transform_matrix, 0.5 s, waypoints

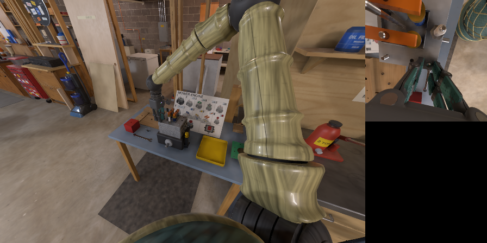R 744 -258 215, 0 0 -100, -49 87 0, 21. Base. Head -32 38. Camera 123 -46 683, 67 -42 -62, -53 -85 0
matrix: -0.874 -0.486 -0.001 0.744 -0.486 0.874 0.001 -0.258 0.000 0.001 -1.000 0.215; gripper: 0.021
base: 0.000 0.000 0.000
head: -0.560 0.663

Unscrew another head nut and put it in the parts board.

matrix: -0.921 0.390 0.003 0.746 0.390 0.921 -0.001 -0.272 -0.003 0.000 -1.000 0.216; gripper: 0.009
head: -0.557 0.662
